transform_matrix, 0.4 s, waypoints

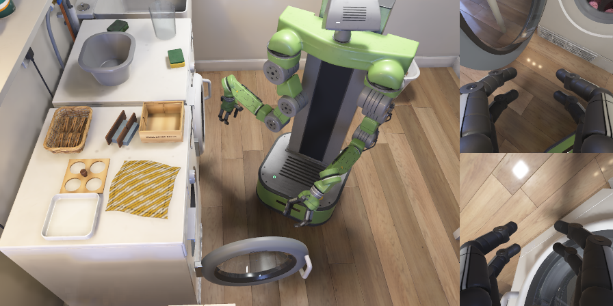R 9 -481 421, 0 -3 -100, 99 -17 0, 50, tips 18 -33 146, 18 33 147, -18 33 147, -18 -33 146. L 441 71 458, 62 -32 -71, -47 -88 -2, 54, tips 18 35 147, 18 -35 147, -18 -35 147, -18 35 146. Base. Camera 1237 178 1914, -54 -29 -79, -47 88 0
right matrix: 0.171 0.985 -0.004 0.009 0.985 -0.171 -0.031 -0.481 -0.032 0.002 -1.000 0.421; gripper: 0.050; thumb: 0.018 -0.033 0.146; index: 0.018 0.033 0.147; middle: -0.018 0.033 0.147; ring: -0.018 -0.033 0.146
left matrix: 0.624 -0.470 0.624 0.441 -0.345 -0.882 -0.319 0.071 0.701 -0.016 -0.713 0.458; gripper: 0.054; thumb: 0.018 0.035 0.147; index: 0.018 -0.035 0.147; middle: -0.018 -0.035 0.147; ring: -0.018 0.035 0.146
base: 0.000 0.000 0.000

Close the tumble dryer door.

right matrix: 0.171 0.985 -0.005 0.009 0.985 -0.171 -0.030 -0.481 -0.031 0.001 -1.000 0.421; gripper: 0.051; thumb: 0.018 -0.034 0.146; ring: -0.018 -0.034 0.147
left matrix: 0.526 -0.713 0.464 0.486 -0.569 -0.701 -0.431 0.155 0.632 -0.037 -0.774 0.493; gripper: 0.037; thumb: 0.018 0.030 0.147; index: 0.018 -0.030 0.146; middle: -0.018 -0.030 0.147; ring: -0.018 0.030 0.146
